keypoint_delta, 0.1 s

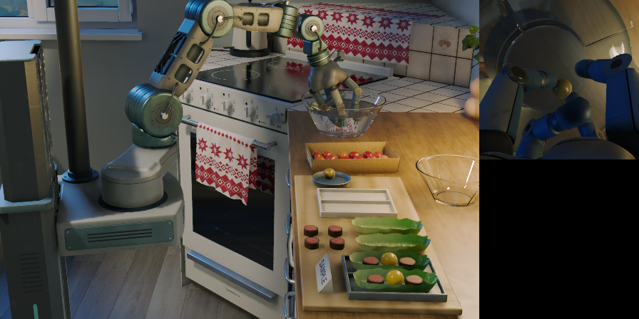R 276 510 1817, 38 93 4, 11 0 -99, 23, tips 0 -19 157, 39 0 158, 0 23 159, 23 0 98. Base. Camera 566, 0 33 94, 100 0 0

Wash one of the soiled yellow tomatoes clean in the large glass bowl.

R525500507500500485497500514t500501500i500500500m500497499r500500500 B500500500
